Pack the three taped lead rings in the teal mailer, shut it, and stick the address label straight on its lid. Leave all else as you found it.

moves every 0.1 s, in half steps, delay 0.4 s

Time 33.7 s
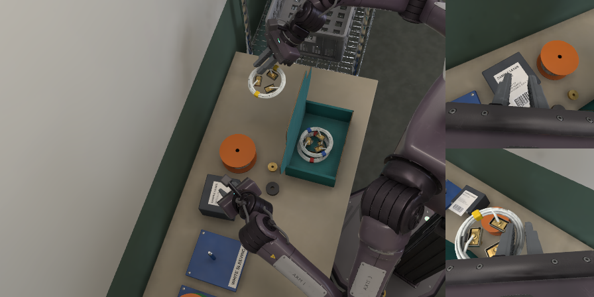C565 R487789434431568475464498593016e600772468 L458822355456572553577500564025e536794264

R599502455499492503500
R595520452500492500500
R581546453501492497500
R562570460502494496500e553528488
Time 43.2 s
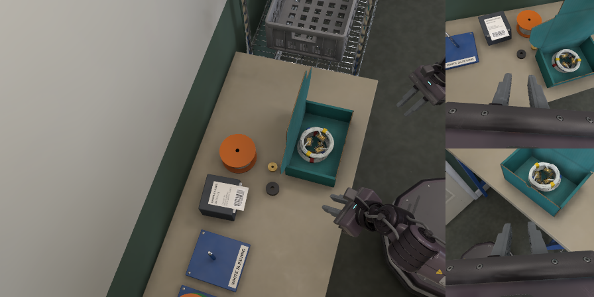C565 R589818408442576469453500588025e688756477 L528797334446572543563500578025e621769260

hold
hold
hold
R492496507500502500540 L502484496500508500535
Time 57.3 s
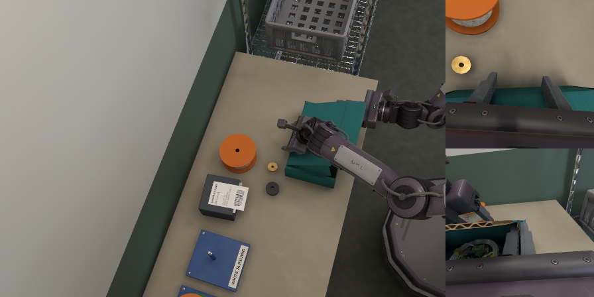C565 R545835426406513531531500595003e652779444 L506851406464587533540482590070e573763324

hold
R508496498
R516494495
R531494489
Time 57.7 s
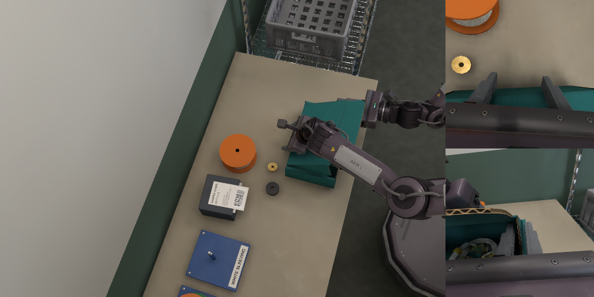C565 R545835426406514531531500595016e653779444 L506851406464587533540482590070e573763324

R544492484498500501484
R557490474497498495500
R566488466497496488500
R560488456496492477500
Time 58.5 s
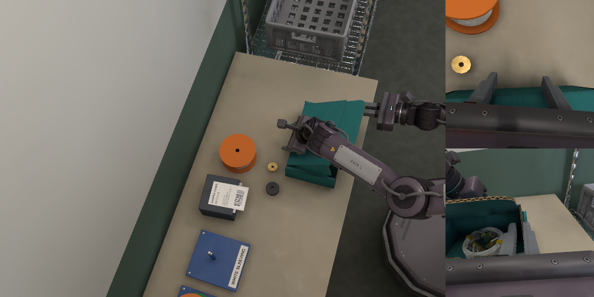C565 R558833421406519529530501595003e659779450 L506851406465587533540482590070e573762325

R526460448493492460500
R519450452492492463500
R508440458493490467500
R485436467494482478500
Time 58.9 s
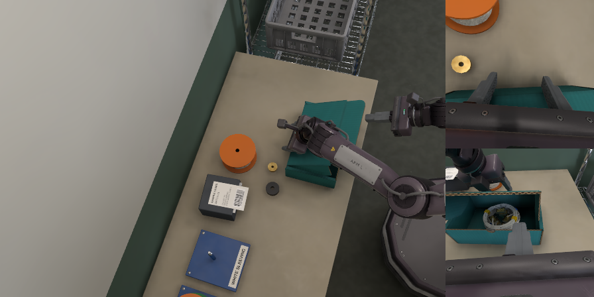C565 R566830408414547520521498598000e661773458 L506851406465587533540482590070e573762325

R463440475496476489500e553566421
R461458485497478495500
R470474492497484499500
R484486496
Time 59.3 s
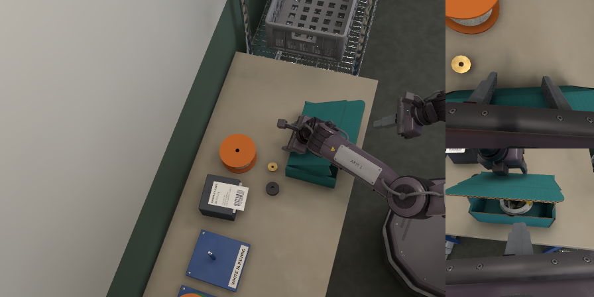C565 R569819398430571511514498599000e664773460 L506851406465587533540482590070e573762325

R496494500
R500496500
R502498499
hold
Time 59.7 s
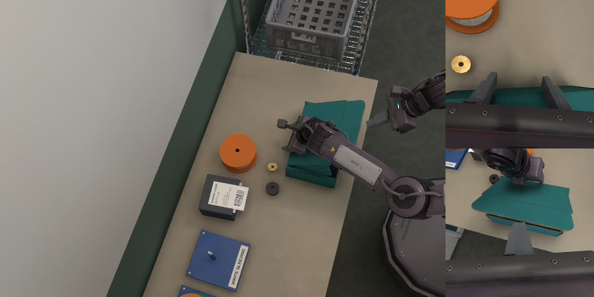C565 R562809394433575499498500600000e672784445 L506851406465587533540482590070e573763325

hold
hold
R499500498
hold
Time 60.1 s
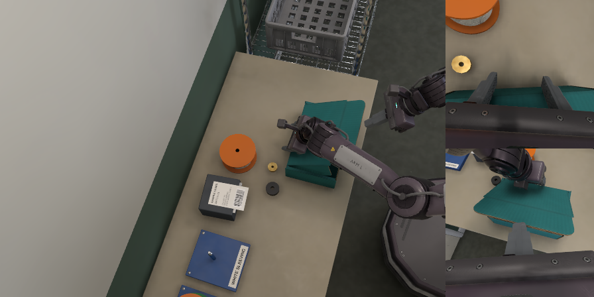C565 R561809394433574498497500600000e672784444 L506851406465587533540482590070e573763325

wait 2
R499506498500498500500
R494516497
R488526495
R485532495
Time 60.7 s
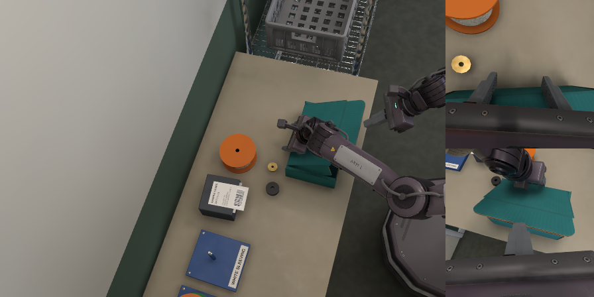C565 R560809394433574498498500600000e671784444 L506851406465587533540482590070e573763325

R488528495
R491520496
R498516497500500504500
R501518497501500509500 L506500499
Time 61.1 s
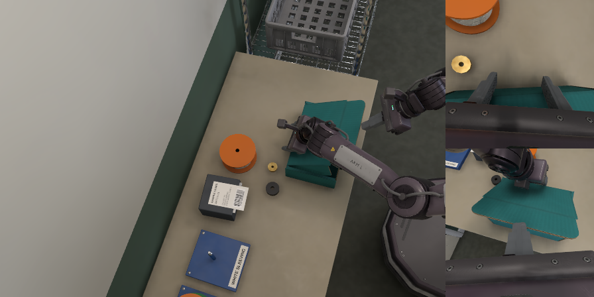C565 R558812393433574498497500600000e670784444 L506851406465587533540482590070e573763325

R501524497498500513500e504490519 L509500499
R501528497498500517500e506492518
R500532500499500519500 L511502498
R495532503499500519500
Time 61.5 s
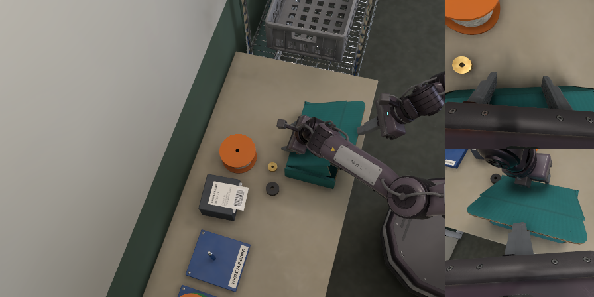C565 R557817392432574498497500600000e668783445 L506851406464587533540482590070e573762325

R490532506499500519500
R486532508500500521500
R486532508500502521500
R488528507500502521500
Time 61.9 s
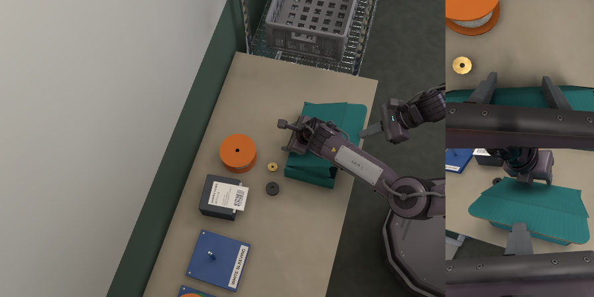C565 R559822391424565497496501600000e669781450 L506851406464587534540482590071e573763324

R485524506500502521500
R483524507500500521500
R481522507499500519500
R479518508499502519500
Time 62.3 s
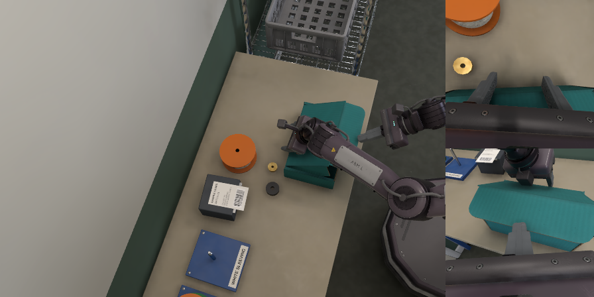C565 R558829391416555496496500600000e670781450 L506850406464587534540482590070e573763324

R478516506499502519500
R476514507499500519500
R474510508499500519500
R474506508499500519500
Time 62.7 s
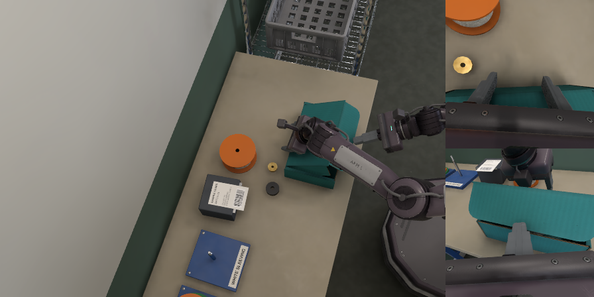C565 R555835393409542496496500600000e669783447 L506850406464587533540482590070e573762324

R477504509499500514500
R481504507500500512500
R484506505
R489508504
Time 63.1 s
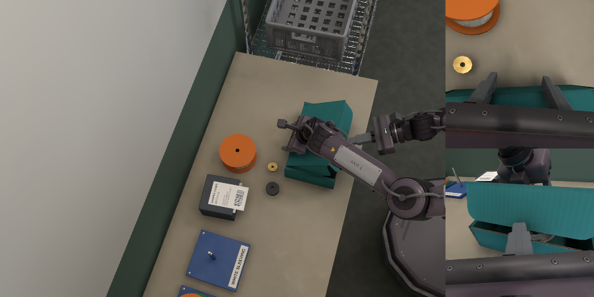C565 R550839394404529497496500600000e667785441 L506850406464587533540482590070e573762324

R492510502 L509504499502500503500
R497510502 L509504499506500506500
R498506501 L507504500508502509500
L505504501510504513500
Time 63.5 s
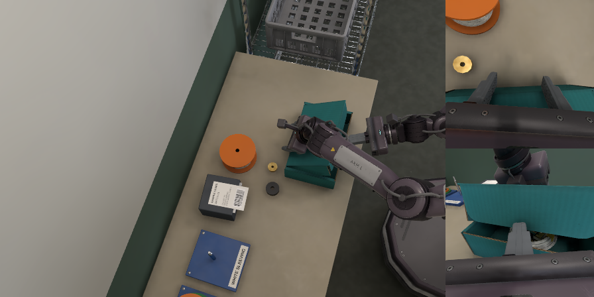C565 R546841396402521496496500600000e664786437 L506850406465587533540482590070e573762324

L504506502512504514500
L503506501514504517500
L502508499514504520500
L499508498514504520500
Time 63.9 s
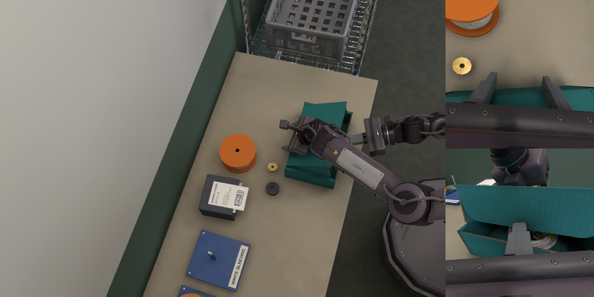C565 R545843396402521496496500600000e663786435 L506850406461585536541481589071e573764321

R497494502 L499510498514504520500
R500494500 L498510497513504518500
R507492496 L500510496512504516500
R513492495 L497510495509502516500
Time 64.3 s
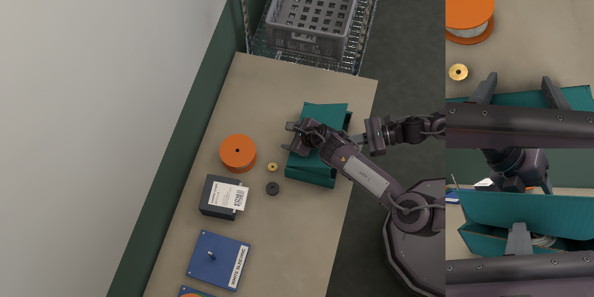C565 R545843396402521496496500600000e663786435 L506849408453577544546479586070e574766316

R519492493 L500512496508502514500
R521490492499500498500 L501512495
R528490488499500491500 L501512495
R529482490502500487500
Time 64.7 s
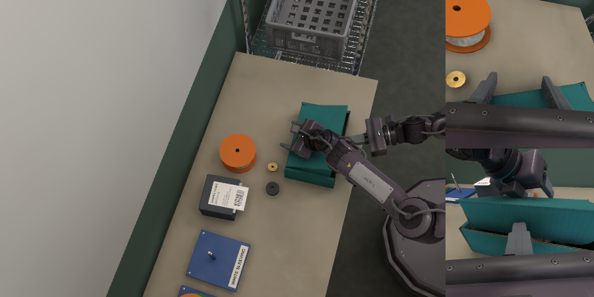C565 R546843396402522496496500600000e663786436 L505848408447569550550478584070e576767313

R516472495500500484500
R500464500500500479500 L503510494499502503500
R489460504501500478500
R481462507500500477500
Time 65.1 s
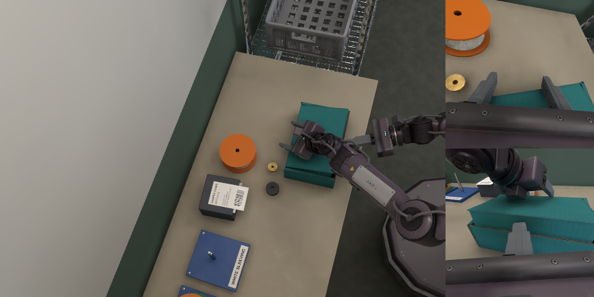C565 R551841394403524496496500600000e667786439 L505848408444564552551478583071e577768312

R470478508499500475500
R463494512500500477500
R465504511501500481500 L503508494498502501500
R471510510501500486500
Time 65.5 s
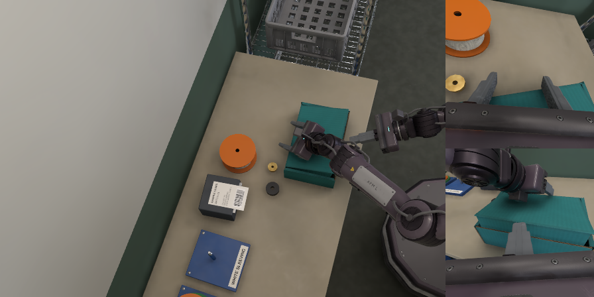C565 R552834394408538497496500600000e668783446 L505848408443563553552478583070e577768312

R482522506 L503506494497500499500
R492536502500500496500 L503502494496500498500
R497544499 L504500495496500498500
R498542501 L502498496496500498500
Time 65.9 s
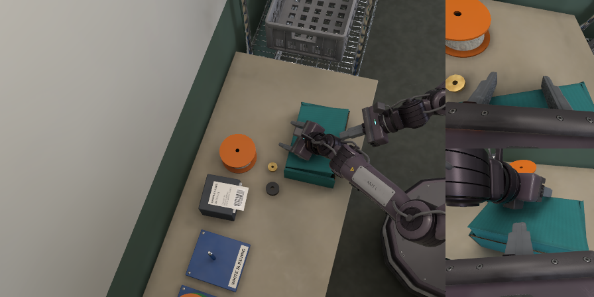C565 R544832396415553497497500600000e662781447 L505848408443564553552478583070e577768312

R503538501 L501496497497500495500
R503528501 L501494497497500495500
R504520500 L502492499
R503512498
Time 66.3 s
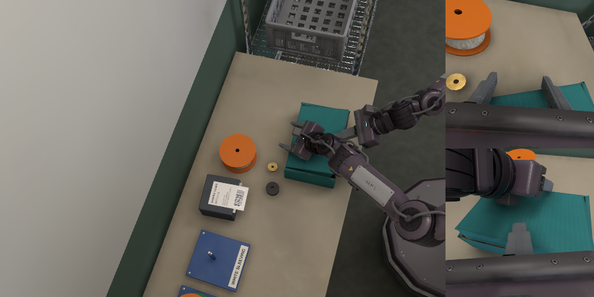C565 R541839397418557497497500600000e659781445 L505848408445565551551478583070e576768311

R503508501
hold
R504508502 L501498502
hold
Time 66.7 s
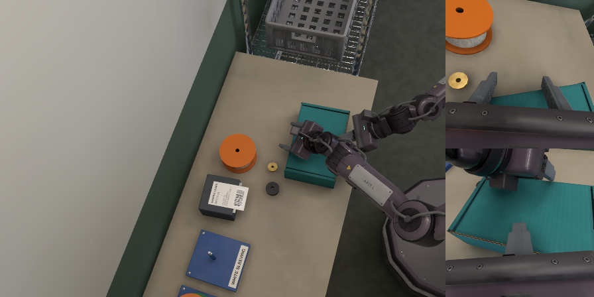C565 R541846397418557497497500600000e658782442 L505848407447568550550478584070e575767311

hold
hold
R505496501 L505484497
R505480501 L508468493500498500483
R501458502498498501500 L506454487503492498500
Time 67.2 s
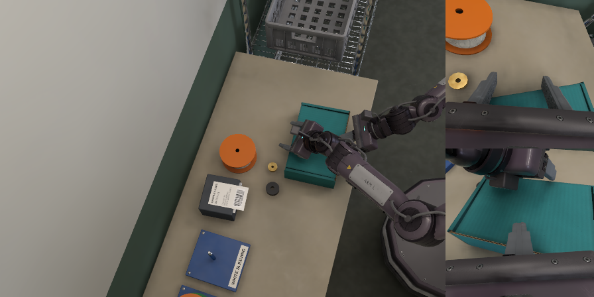C565 R541846397417556497497501600000e658782442 L505847408447568550550478584070e575767311

R500446507495494503500 L501444481510486497500
R497464523490490503500 L483452466519472493500
R492486539484484505500 L461464453529458490500
R484498560478480501500 L445476441538452490500
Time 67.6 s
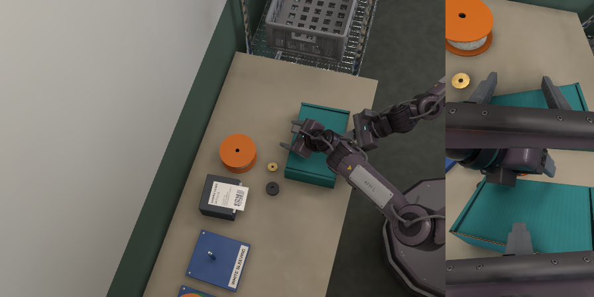C565 R541843397418557497496501600000e659782443 L506843407446568550549477584070e575766309

R474500575473478493500 L436486433540448489500
R463488577474480483500 L436490426541448488500
R456472567478482474500 L442490423542448489500
R455464547486488469500 L452494417542448489500
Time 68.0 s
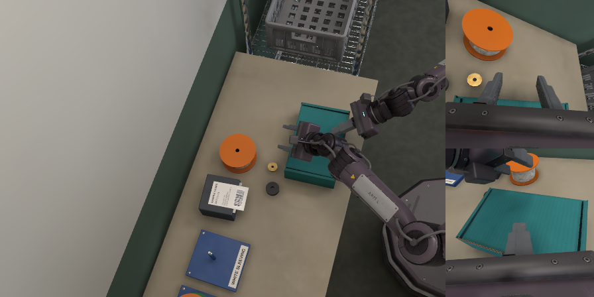C565 R540837403417554484487510599000e661779451 L499833398438563547525460588053e576766300

R460464527493494467500 L459498413544448488500
R473472513497498474500 L467508411544448488500
R486482504500498484500 L475516413543450491500
R497494502 L485522418543456494500
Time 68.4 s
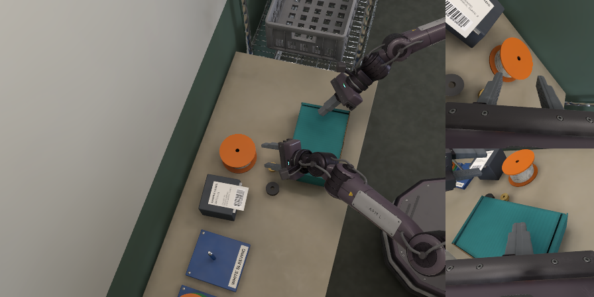C565 R530834420430561463477530593000e653770458 L486832382426555538487432573053e581770295

L490524427537462497500
L494518450527472498500
L497510471516484500500
R503498501 L501506486507492500500
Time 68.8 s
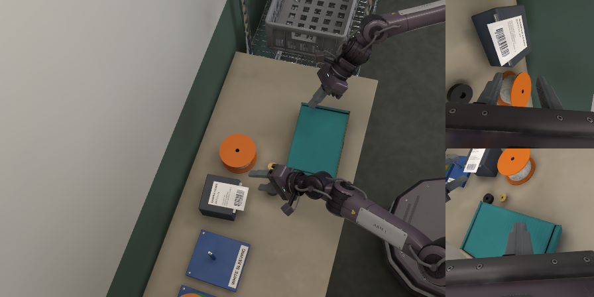C565 R524829422441570460480536591000e639761457 L478834362418550526459416535053e587774292

hold
L503496501
L503496501500500500500
hold
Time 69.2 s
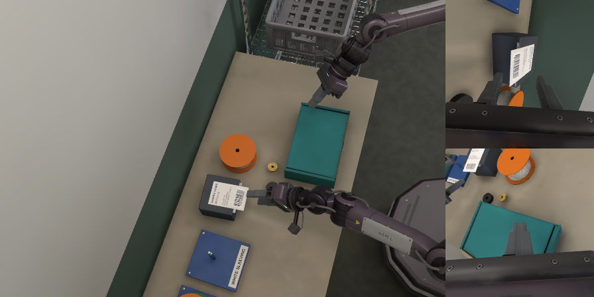C565 R524829422441571460480535591000e638761456 L477839352414547520454412511053e592777292

hold
R505498501
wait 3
L498500504
L491504508
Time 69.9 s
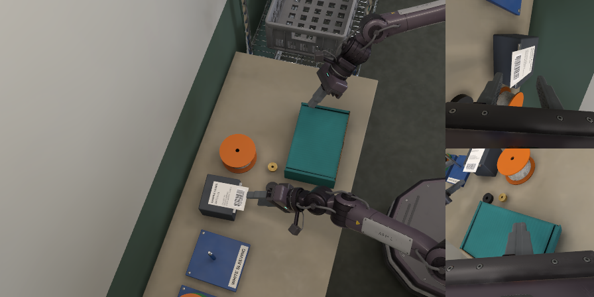C565 R524829422441571460480535591000e638761457 L477839351414547519454412510053e592777292

L484508512
L479512512
L476514514500502500500
L474514511
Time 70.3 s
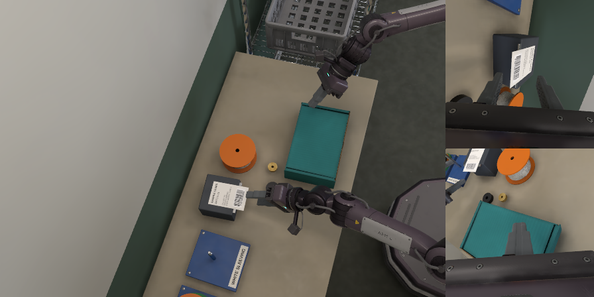C565 R524829422441571460480535591000e638761457 L476839352414547520454412510053e592777293

L481510507
L489506504
L496500500
hold
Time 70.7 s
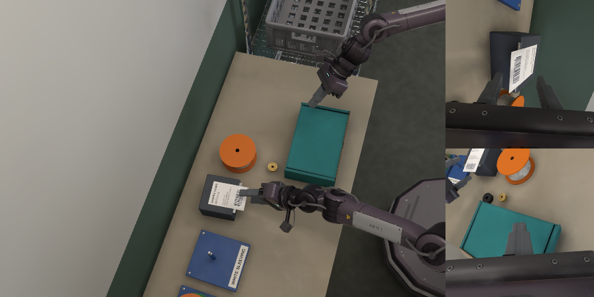C565 R524829422441571460480535591000e638761457 L470843355414547520454412511053e588777300

hold
L504498500500500500460
L503498501500500500460
L503498501500500500460
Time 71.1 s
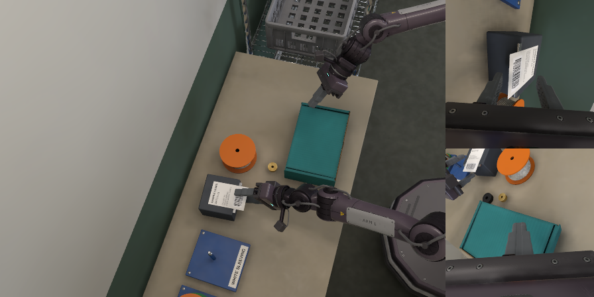C565 R524829422441571460480535591000e639761457 L467844356414547520454412511053e585776306

hold
hold
L504496500500500500461
hold
hold
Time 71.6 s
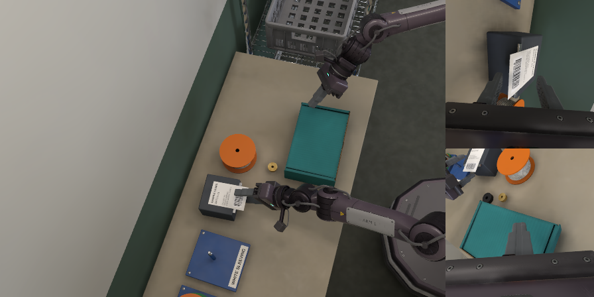C565 R524829422441571460480535591000e639761457 L467844356414547520454412511053e585775306

hold
hold
hold
hold
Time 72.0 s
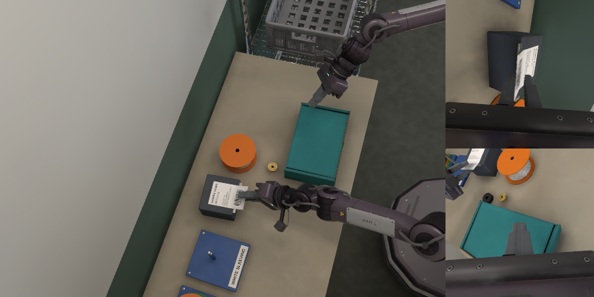C565 R524829422441571460480535591000e639761457 L467844356414547520454412511013e585776306

L504498500
L504490500
L504476500
L502458499
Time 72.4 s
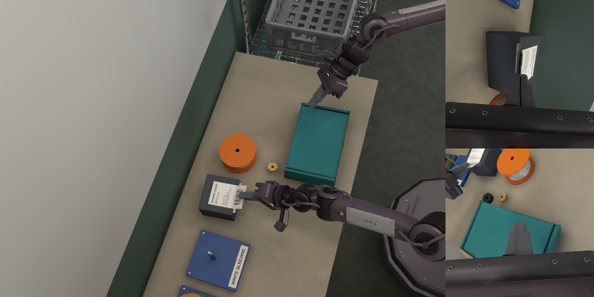C565 R524829422441571460480535591000e639761457 L467844356414547520454412511000e585775306

L502448499
L500440500
L501446502
L498456501
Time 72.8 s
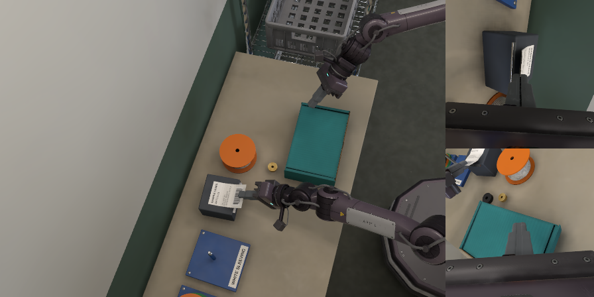C565 R524829422441571460480535591000e639761457 L467841356414548520454412511000e585775304

L498468501
L503482501
hold
hold
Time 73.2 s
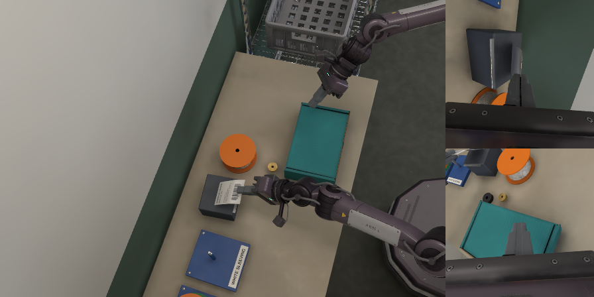C565 R525829422441571460480535591000e639761457 L467829356414548520454412511000e586774297

L503498501
L504498502
L513494506
L529488514499500503500
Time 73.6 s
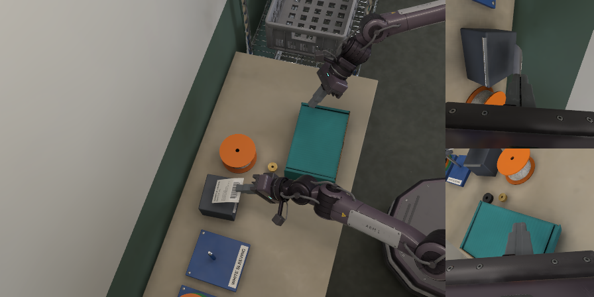C565 R524829422441571460480535591000e639761457 L466826356414548520454412511000e586774295

L549482525
L568476537497498502500
L580478542
L583484544499498503500
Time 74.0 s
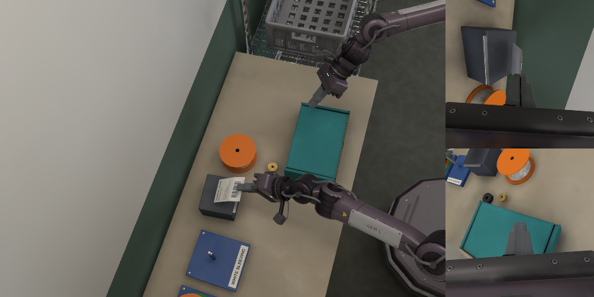C565 R524829422441571460480535591000e639761457 L468826357414547520454412511000e586774295

L584488546
L584494549
L583496551502500499500
L582498554
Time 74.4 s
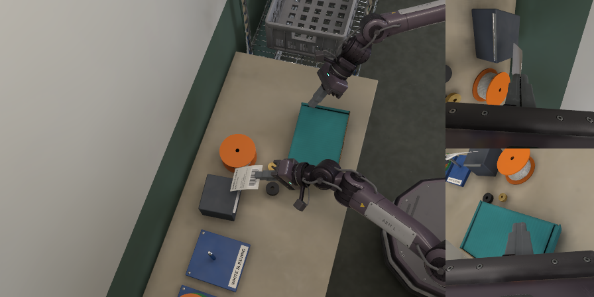C565 R525829422441571460480535591000e639761457 L483822365413547519455412512000e591776291

L579496556500502500500
L578496559500504500500
L578496559
L579498556500504500500
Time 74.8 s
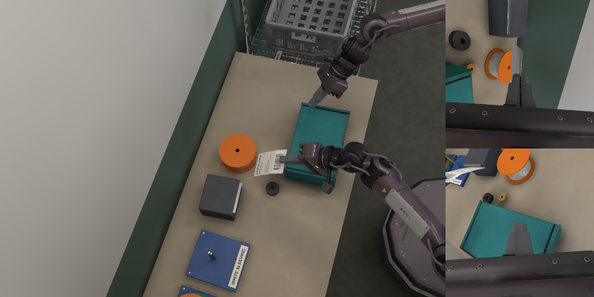C565 R524829422441571460480535591000e638761457 L501821376413546519455411511000e596780292

L579504556502504499500
R502496499 L576514551502504499500
R491486501498504501500 L559528535500504500500
R477474500496508505500 L541542518
